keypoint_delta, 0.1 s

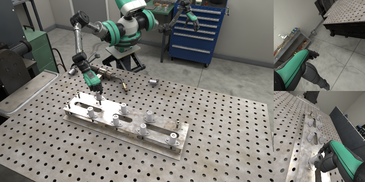R -230 746 887, 6 100 5, 65 0 -76, 14, tips 15 28 124, 15 69 125, 6 45 63, -10 43 56, -22 42 51. L 480 685 1691, 0 100 0, -68 0 73, 96, tips 15 12 123, 21 -106 124, 4 -106 125, -13 -107 122, -28 -104 102. Base. Camera 916, 0 64 77, 100 0 0

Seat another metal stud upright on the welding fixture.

R502499500507501489489501510t502517495i502483496m500500501r500500500l500500500 L500500500 B500500500
